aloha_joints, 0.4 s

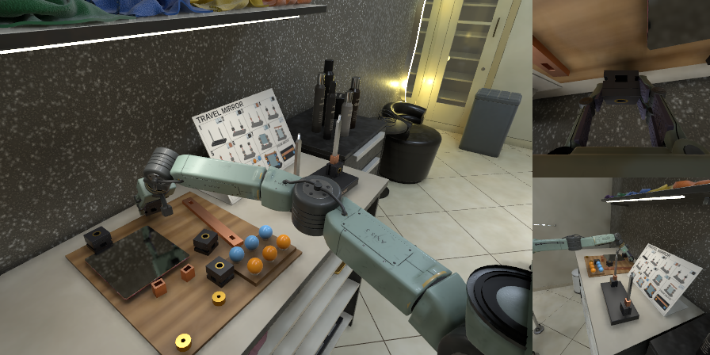R joints 24 97 -95 45 -108 61 -134, 1067 -61 65, 62 -19 -76, 30 95 1, 49. Torso joints 617. Base. Camera 320 401 625, 51 -70 -50, -81 -59 1
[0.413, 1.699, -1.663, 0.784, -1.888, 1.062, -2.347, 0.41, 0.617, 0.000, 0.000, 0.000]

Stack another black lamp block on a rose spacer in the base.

[0.508, 1.755, -1.590, 0.857, -1.821, 1.137, -2.155, 0.31, 0.617, 0.000, 0.000, 0.000]
